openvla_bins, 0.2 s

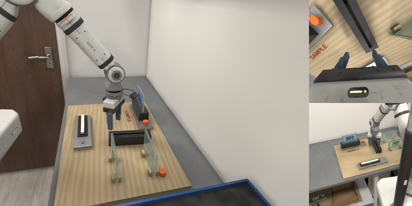R -173 82 890, -9 89 45, -25 41 -88, 72. Base. Camera 576, 8 -89 -45

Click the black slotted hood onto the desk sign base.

157 133 120 132 85 107 166 128 128 128
